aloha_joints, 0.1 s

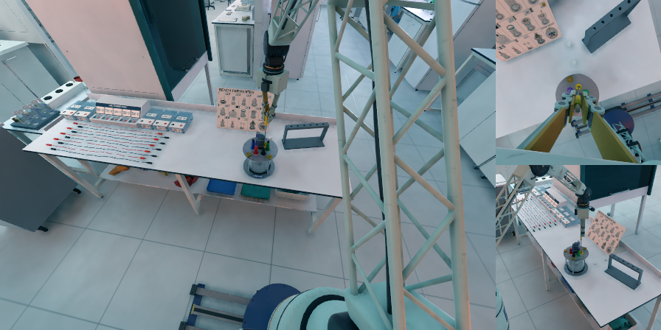R joints -17 44 88 0 47 46, 855 261 368, 1 1 -100, -48 -88 -1, 14. Torso joints 321. Base. Camera 55 223 945, 62 11 -78, 18 -98 0
[-0.305, 0.764, 1.539, 0.004, 0.825, 0.798, 0.08, 0.321, 0.000, 0.000, 0.000]

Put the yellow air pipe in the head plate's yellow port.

[-0.305, 0.786, 1.550, 0.005, 0.793, 0.798, 0.00, 0.321, 0.000, 0.000, 0.000]
